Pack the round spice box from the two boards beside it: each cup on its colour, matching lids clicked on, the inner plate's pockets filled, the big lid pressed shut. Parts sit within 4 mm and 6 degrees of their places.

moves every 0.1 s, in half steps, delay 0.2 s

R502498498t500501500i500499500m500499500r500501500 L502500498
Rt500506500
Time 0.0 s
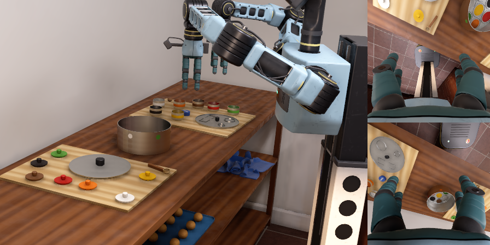C518 R536616781500600500501500400112t519434631i519566631m481566631r481434631e606572811 L508609693500600500499500600112t519566631i519434631m481434631r481566631e534566622

Rt500511502i500494502m500487504r500503500
Rt500512502i500493502m500486504r500503500
Rt500513501m500486503r500504500 L504498497
Rt500511500i500496501m500486503r500504501
Rt500510499i500496500m500486502r500505501
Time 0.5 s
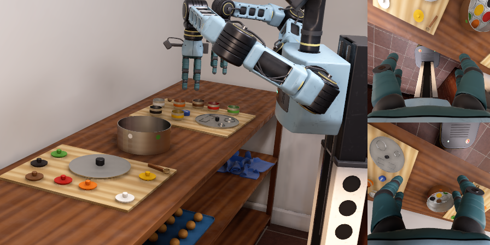C518 R536616781500600500501500400101t519444633i519561632m481557634r481437631e606572811 L508610693500600500499500600112t519566631i519434631m481434631r481566631e534566622

Rt500509498m500486501r500505500
Ri500497500m500486500r500504500
Rt500504499i500496500m500486500r500504500
Ri500495500m500486499r500505500
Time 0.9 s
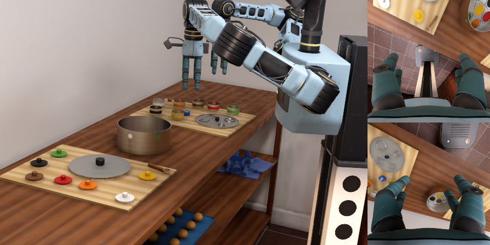C518 R536616781500600500501500400082t519458632i519556633m481541637r481442632e606572811 L508609693500600500499500600112t519566631i519434631m481434631r481566631e534566622

Rm500486498r500505500
Ri500495500m500486498r500505500
Ri500495500m500486497r500505500
Rm500486496r500505499
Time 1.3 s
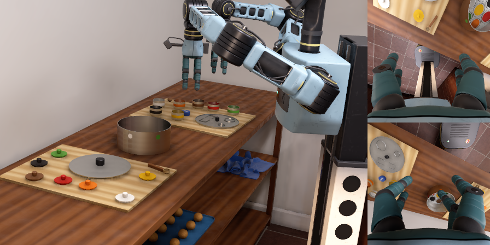C518 R536616781500600500501500400074t519462631i519551633m481525636r481447632e606572811 L508609693500600500499500600112t519566631i519434631m481434631r481566631e534566622

Ri500496499m500487496r500504499
Ri500496499m500487495r500504499
R506498497i500496499m500487494
Ri500495499m500488494
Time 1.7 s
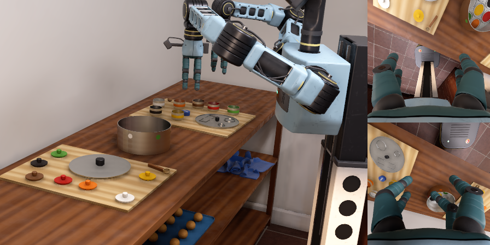C518 R536616781500600500501500400069t519462631i519547633m481509632r481453631e606572811 L508609693500600500499500600112t519566631i519434631m481434631r481566631e534566622

Ri500495499m500488493
Ri500496499m500489493
Rm500492494
Rm500494495
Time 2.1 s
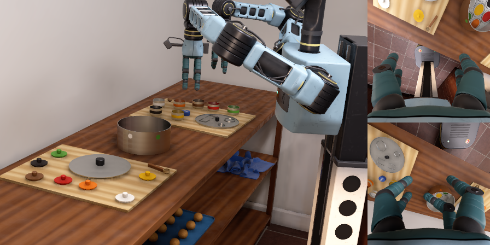C518 R537616781500600500501500400063t519462631i519541632m481495625r481456631e606572811 L508609693500600500499500600112t519566631i519434631m481434631r481566631e534566622

Rm500496496
Rm500497496r500510500
Rm500498496r500511501
Rm500498496r500514499
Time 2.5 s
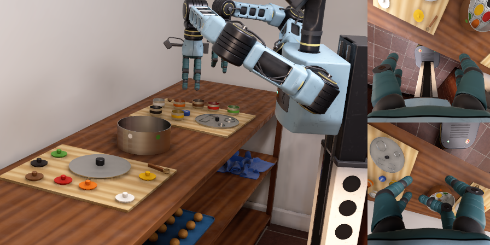C518 R537616781500600500501500400061t519462631i519539631m481486619r481456631e606572811 L508609693500600500499500600112t519566631i519434631m481434631r481566631e534566622

Rm500498496r500513499
Rm500498496r500513498
Rm500498496r500513497
Rm500498496r500513497
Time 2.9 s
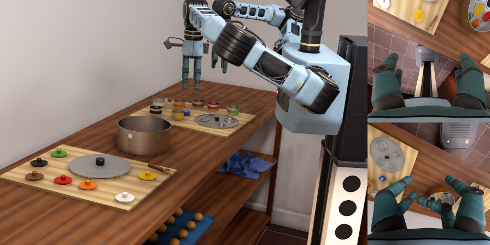C518 R537616781500600500501500400061t519462631i519539631m481484614r481469631e606572811 L508609693500600500499500600112t519566631i519434631m481434631r481566631e534566622

Rm500498496r500513496
Rm500498495r500513496
Rm500497495
Rm500496494r500512496
Rm500495493r500512496
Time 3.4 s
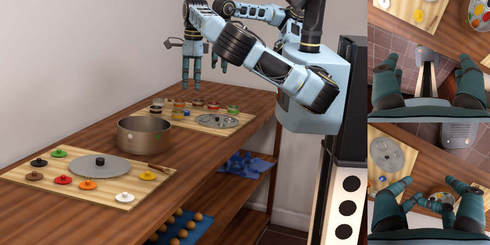C518 R537616781500600500501500400061t519462631i519539631m481485611r481479629e606572811 L508609693500600500499500600112t519566631i519434631m481434631r481566631e534566622

Rr500512496
Rm500495493r500512496
Rm500495493r500512496
R501498496m500495493
R498500488494502503500m500495493r500512496
R495504479484504504500m500495492e502502500
R487506464473508508500r500512495e504502499
R479506451461514510500m500495492r500512495e506502499
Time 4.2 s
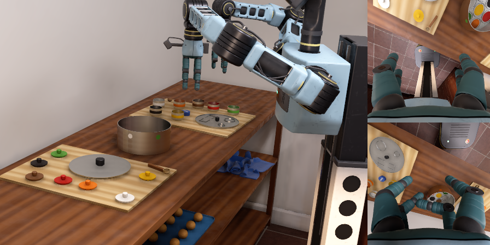C518 R536616781500600499501499400061t519462631i519539631m481484607r481481629e606572811 L508609693500600500499500600112t519566631i519434631m481434631r481566631e534566622

R469500438449520513500m500495492r500512495e508502499
R457492427438528517500m500495492r500512495e510504499
R442480424426540519500m500495492r500512495e514504498
R427462430416552522500m500495492r500512495e518508497
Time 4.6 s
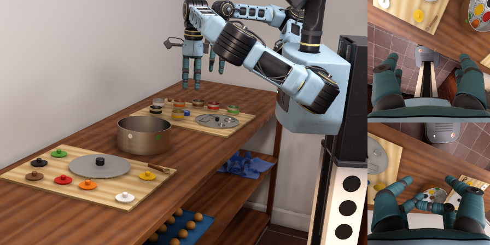C518 R533617773494598480495479402061t519462631i519539631m481483604r481483628e607573811 L508609693500600500499500600112t519566631i519434631m481434631r481566631e534566622

R409444447406566524500m500495491e520510497
R392426477401580525500r500512495e524512499
R376416524394596524500m500495491e526510496
R369416584392612520500m500496492r500512495
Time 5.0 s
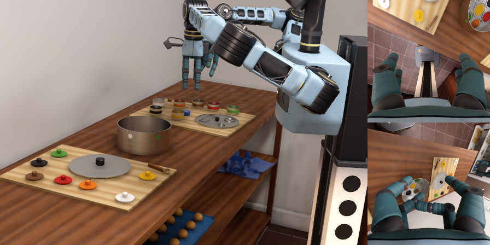C518 R521612760473578443476437426061t519462631i519539631m481483601r481484627e609574810 L508609693500600500499500600112t519566631i519434631m481434631r481566631e534566622

R372432650391630512500m500497492r500512495
R392462718389644504500m500498493r500511495
R427494761390646496500m500499494r500510495
R466516766398634491500r500510496
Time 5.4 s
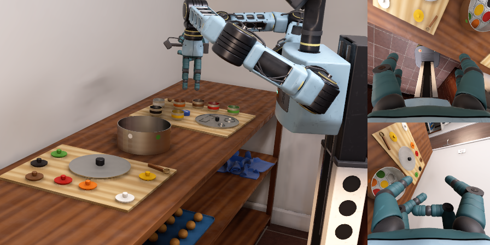C518 R498597770428533439460408498061t519462631i519539631m481480591r481490625e614576810 L508609693500600500499500600112t519566631i519434631m481434631r481566631e534566622

R499530745403618488500r500509496e512508498
R524548719409604483500r500508497e506506499
R546572693410594477500r500508496e502508502
R564594662409586471500r500508496e500510502
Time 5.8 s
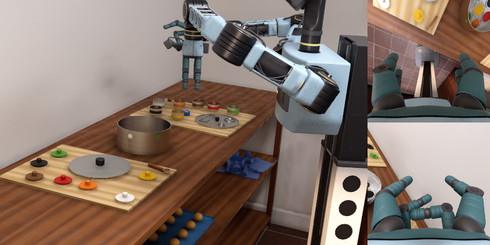C518 R487597814401515495486434574061t519462631i519539631m481479584r481499621e617578809 L508609693500600500499500600112t519566631i519434631m481434631r481566631e534566622

R577608628406578467500r500508496e501512504
R581622597402572464500e493522509
R564642567401568456500e469544523
R536654537408560449500e434568536
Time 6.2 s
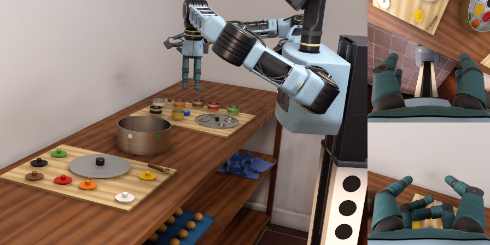C518 R496611845412537530525481595061t519462631i519539631m481480584r481504619e618579809 L508610693500600500499500600112t519566631i519434631m481434631r481566631e534566622

R511648506421552443500e405578540
R495624480435544441500e392574534
R492592459447538439500e386558523
R492560447455532442500e389542512
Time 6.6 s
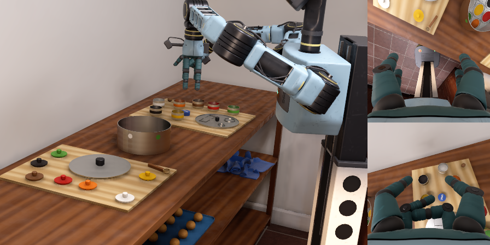C518 R504637854439575527557518580061t519462631i519539631m481480584r481505618e610588814 L508609693500600500499500600112t519566631i519434631m481434631r481566631e534566622

R496534442464526445500
R498516444473522451500
R499502450479518457500
R500492458485514464500
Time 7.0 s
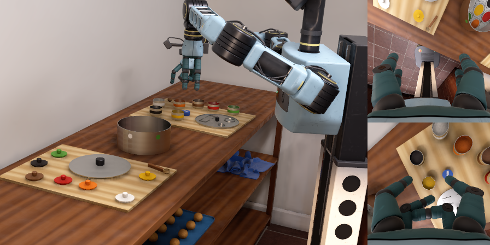C518 R504651847472595511578516561061t519462631i519539631m481480584r481505618e592596817 L508610693500600500499500600112t519566631i519434631m481434631r481566631e534566621

R501486465490510471500
R500486474493506479500e458496492 Le498502502
R501490482
R501492492499502494500
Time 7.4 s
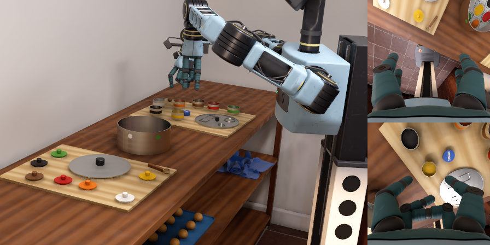C518 R504651839494600502585504552061t519462631i519539631m481480584r481505618e581598816 L508609693500600500499500600112t519566631i519434631m481434631r481566631e534566621

R503496495
hold
hold
R502522498
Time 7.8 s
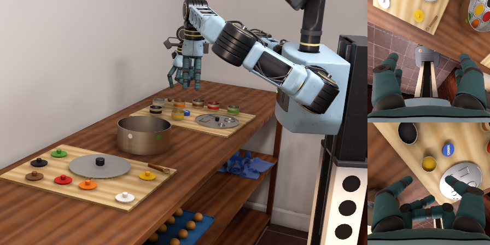C518 R504650837500600500586500551061t519462631i519539631m481480584r481505618e578597815 L508609693500600500499500600112t519566631i519434631m481434631r481566631e534566621

R502548498
R502580498
R502596500
R502592500
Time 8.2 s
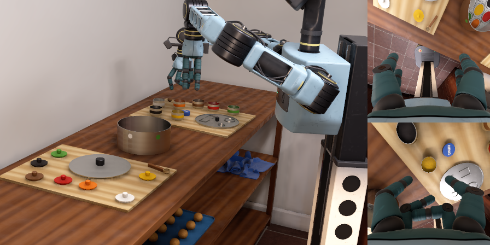C518 R504653837500600500586500551061t519462631i519539631m481480584r481505618e577598815 L508609693500600500499500600112t519566631i519434631m481434631r481566631e534566621

R504574497
R504544497
hold
hold
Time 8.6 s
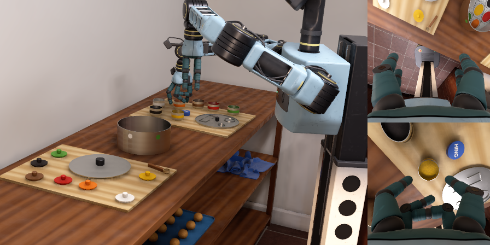C518 R504669838501600500586499551061t519462631i519539631m481480584r481505618e576600815 L508609693500600500499500600112t519566631i519434631m481434631r481566631e534566621

hold
hold
R500518498
R498536500
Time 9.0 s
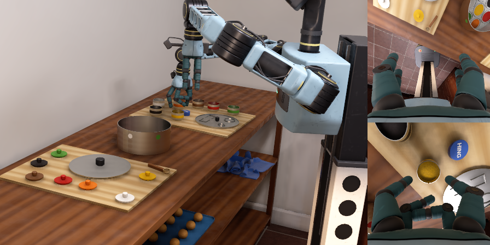C518 R504672838500600500586500551061t519462631i519539631m481480584r481505618e576601815 L508609693500600500499500600112t519566631i519434631m481434631r481566631e534566621

R498548500
R500546498
R502530498
hold
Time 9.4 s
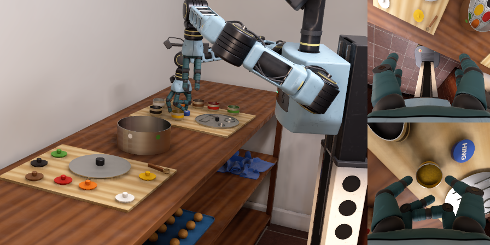C518 R503678838500600500586500551061t519462631i519539631m481480584r481505618e574602814 L508609693500600500499500600112t519566631i519434631m481434631r481566631e534566621

R502502498
hold
hold
Rt500507500i500493500
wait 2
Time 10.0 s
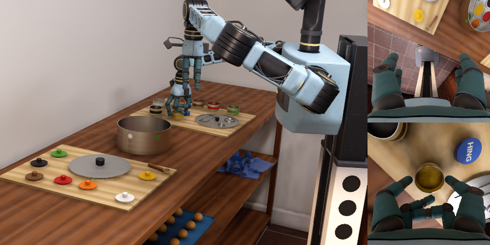C518 R503681838500600500586500551061t519462631i519539631m481480584r481505618e573603814 L508609693500600500499500600112t519566631i519434631m481434631r481566631e534566621

hold
Rt500503500i500494500
Rt500504500i500492499
Rt500506500i500490499
Rt500506499i500489498
Rt500507499i500487498
Rt500508498
hold
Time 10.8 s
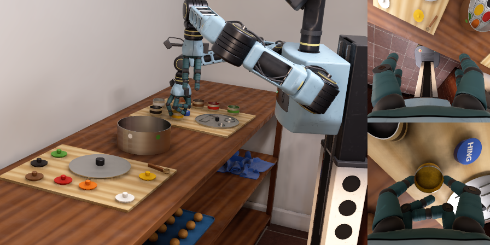C518 R503681838500600500586500551048t519468631i519533631m481480584r481505618e573603814 L508609693500600500499500600112t519566631i519434631m481434631r481566631e534566621

hold
R498480488500496500500
R494462475500488500500
R484448448500474500500
R472442421500460500500
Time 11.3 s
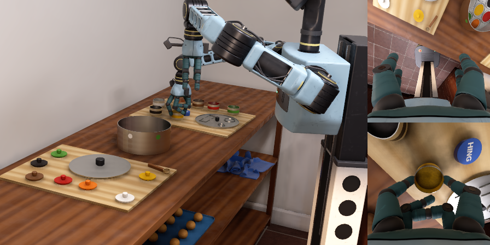C518 R503680837500600500586500551048t519469631i519533631m481480584r481505618e573603814 L508609693500600500499500600112t519566631i519434631m481434631r481566631e534566621

R465442400500448500500
R459442387500442500500
R458442381498438500500
R456440379498438500500e456490486
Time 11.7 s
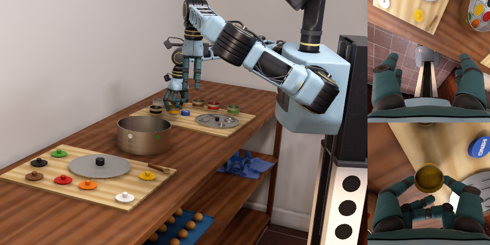C518 R499671826500600500574500568048t519469631i519533631m481480584r481505618e574601814 L508609693500600500499500600112t519566631i519434631m481434631r481566631e534566621

R458440379498436500500e449486483
R456444377500436500500
R455454375500436500500
R455466375500436500500
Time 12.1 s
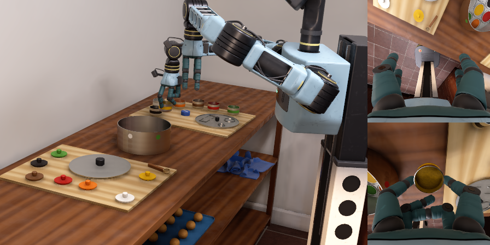C518 R491662806500600500544500590048t519469631i519533631m481480584r481505618e568600812 L508609693500600500499500600112t519566631i519434631m481434631r481566631e534566622

R455482373500434500500
R455496373498434500500
R458504379498438500500
R461508388498444500500
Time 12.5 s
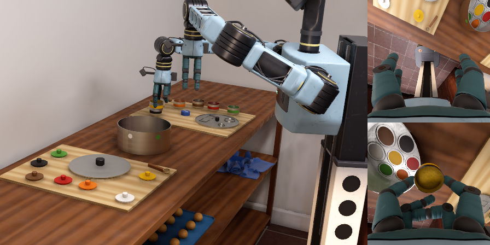C518 R483655785500600500507500600048t519469631i519533631m481480584r481505618e557599807 L508609693500600500499500600112t519566631i519434631m481434631r481566631e534566622

R471508411500454500500e447502453
R481506436500466500500e460496463
R491502463e476496477
R497500482
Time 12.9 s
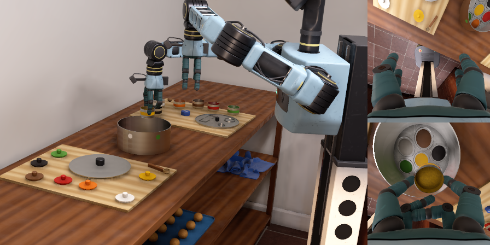C518 R476657766500600500473500596048t519469631i519533631m481480584r481505618e546600798 L508609693500600500499500600112t519566631i519434631m481434631r481566631e534566622

R499498494498498502500
hold
hold
hold
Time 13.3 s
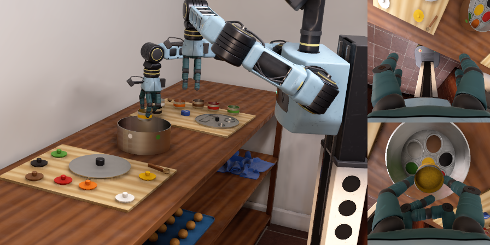C518 R475657762500600500465500594048t519469631i519533631m481480584r481505618e543600796 L508609693500600500499500600112t519566631i519434631m481434631r481566631e534566622

R503514495
R503536495
R503564495
R503582495
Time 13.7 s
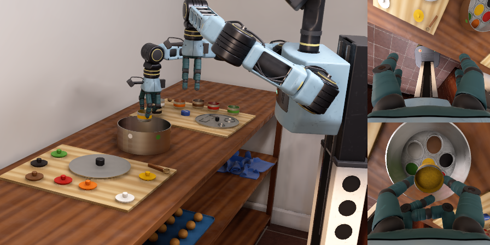C518 R475659761500600499465500594048t519469631i519533631m481480584r481505618e544600796 L508609693500600500499500600112t519566631i519434631m481434631r481566631e534566622

R504588497
R502584498502500502500
R502566500
R504546497
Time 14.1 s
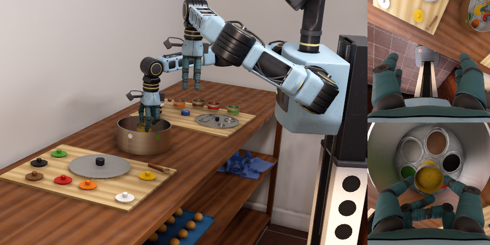C518 R475672761500600499465501594048t519469631i519533631m481480584r481505618e543605795 L508609693500600500499500600112t519566631i519434631m481434631r481566631e534566622

R504530499
R502520500
R502512500
hold
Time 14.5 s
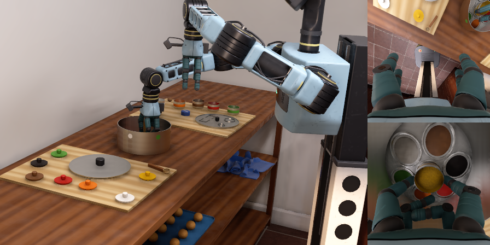C518 R475681761500600500465500594048t519469631i519533631m481480584r481505618e542609793 L508609693500600500499500600112t519566631i519434631m481434631r481566631e534566622

hold
hold
Rt500488500i500510500
Rt500482499i500513500
Rt500480498i500514500
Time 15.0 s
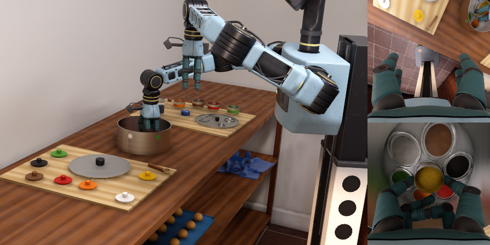C518 R475682761500600500465500594048t519468631i519533631m481480584r481505618e542609793 L508609693500600500499500600112t519566631i519434631m481434631r481566631e534566622

Rt500495500i500505500
Rt500506501i500497500
Rt500510501i500495500
Rt500508501i500495500
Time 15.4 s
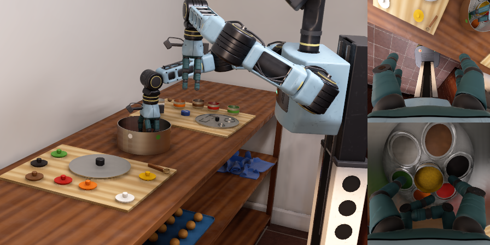C518 R475682761500600500465500594076t519452630i519544632m481480584r481505618e542609793 L508609693500600500499500600112t519566631i519434631m481434631r481566631e534566622

Rt500504500
hold
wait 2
R502476498
R504450499500498500500e503476508
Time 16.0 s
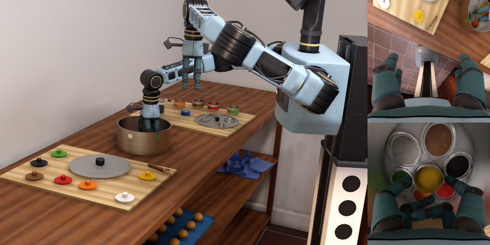C518 R475682761500600500465500594061t519461631i519539632m481480584r481505618e542609793 L508609693500600500499500600112t519566631i519434631m481434631r481566631e534566622

R512422510500490500500
R524406527500480500500
R544402554500460498500
R564408580500442498500
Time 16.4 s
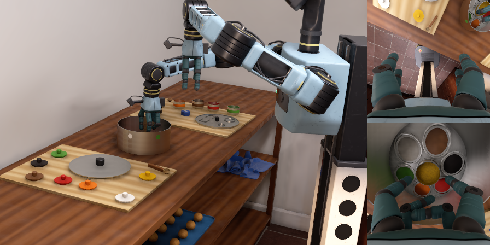C518 R475674762499600500462499593061t519461631i519539632m481480584r481505618e543606795 L508609693500600500499500600112t519566631i519434631m481434631r481566631e534566622

R580434604500426498500
R590460616500418498500
R597488623502412498500
R599504625502408498500
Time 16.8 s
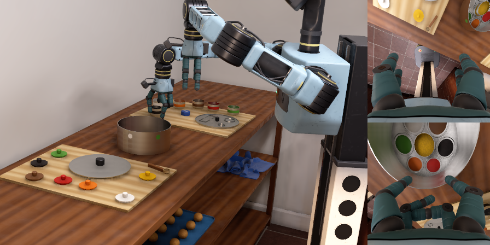C518 R486660776499600500433499575061t519461631i519539632m481480584r481505618e555601805 L508609693500600500499500600112t519566631i519434631m481434631r481566631e534566622

R599514627502408498500
R599518627502408498500
R600520629502408498500
R599520627502408498500
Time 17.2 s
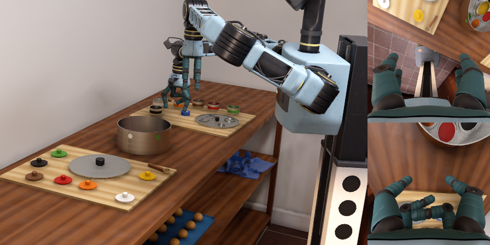C518 R502660798499600500405499530061t519461631i519539632m481480584r481505618e575599814 L508609693500600500499500600112t519566631i519434631m481434631r481566631e534566622

R599518627502408498500
R599518627502408498500e583494498 Le498502502
R599518627502408498500
R599518627502408500500
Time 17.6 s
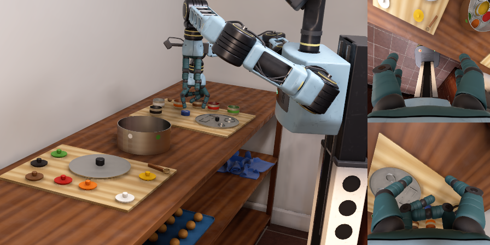C518 R518664820499600500403499477061t519461631i519539632m481480584r481505618e593597817 L508609693500600500499500600112t519566631i519434631m481434631r481566631e534566622

R599518627502408500500
R599518627502408500500
R597518625502408500500
R597520625502408500500
